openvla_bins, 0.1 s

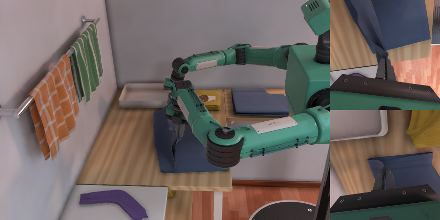R 28 -45 1887, -24 83 50, 97 21 12, 6. L 60 98 1460, -2 83 55, 89 27 -37, 3. Base. Camera 1807, -6 -86 -51

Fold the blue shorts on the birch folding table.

131 130 129 127 126 131 17 135 133 130 131 129 133 1 128 128 128
